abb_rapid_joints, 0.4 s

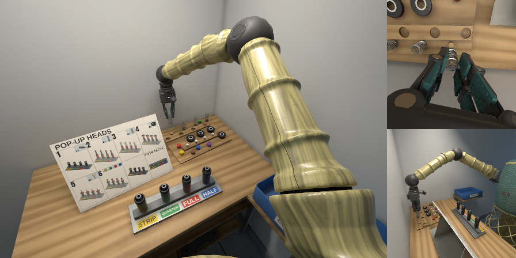R joints 118 17 29 69 -40 -61 29, 938 -214 169, 1 -1 -100, 11 99 -1, 20. Torso joints 652. Base. Camera 130 -33 712, 72 -30 -63, -38 -93 0
MoveAbsJ [118.4,16.9,29.3,68.8,-39.7,-60.6,29.0], vmax, fine, tool0;
g_MoveTo 20.5;
Set_torso [652.2];
Set_base [0.0,0.0,0.0];

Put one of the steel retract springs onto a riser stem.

MoveAbsJ [126.8,17.5,31.0,71.3,-38.1,-68.0,26.6], vmax, fine, tool0;
g_MoveTo 10.0;
Set_base [-0.1,0.0,0.0];
